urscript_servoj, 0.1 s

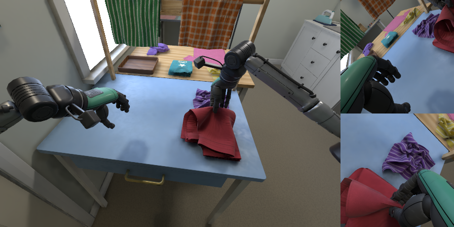R joints 66 47 -48 95 55 -95 47, 555 -250 904, -32 8 -95, 92 -22 -32, 2, tips 14 33 123, 21 50 125, 3 50 127, -13 47 121, -27 49 109. L joints 56 54 -48 124 52 -59 24, 510 90 945, 21 -14 -97, -78 58 -25, 50, tips 15 -14 125, 21 -80 126, 4 -79 125, -13 -80 122, -28 -82 109. Torso joints 221. Base. Head -9 34. Camera 154 -13 1276, 72 -12 -68, -15 -99 2
servoj([1.1465, 0.8223, -0.8366, 1.6526, 0.9568, -1.6608, 0.8227]) # right
rq_move(249) # right
set_thumb([0.014, 0.033, 0.123]) # right
set_index([0.021, 0.050, 0.125]) # right
set_middle([0.003, 0.050, 0.127]) # right
set_ring([-0.013, 0.047, 0.121]) # right
set_little([-0.027, 0.049, 0.109]) # right
servoj([0.9774, 0.9400, -0.8445, 2.1593, 0.9097, -1.0302, 0.4209]) # left
rq_move(122) # left
set_thumb([0.015, -0.014, 0.125]) # left
set_index([0.021, -0.080, 0.126]) # left
set_middle([0.004, -0.079, 0.125]) # left
set_ring([-0.013, -0.080, 0.122]) # left
set_little([-0.028, -0.082, 0.109]) # left
set_torso([0.221])
set_base([0.000, 0.000, 0.0000])
set_head([-0.1505, 0.5994])

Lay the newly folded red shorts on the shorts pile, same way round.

servoj([1.1433, 0.8065, -0.8445, 1.6132, 0.9376, -1.6306, 0.8045]) # right
rq_move(255) # right
set_thumb([0.020, 0.070, 0.104]) # right
set_index([0.018, 0.025, 0.112]) # right
set_middle([0.005, 0.036, 0.118]) # right
set_little([-0.028, 0.049, 0.109]) # right
set_ring([-0.013, -0.080, 0.121]) # left
set_little([-0.027, -0.082, 0.109]) # left
set_base([0.000, 0.000, -0.0005])
set_head([-0.1517, 0.5991])
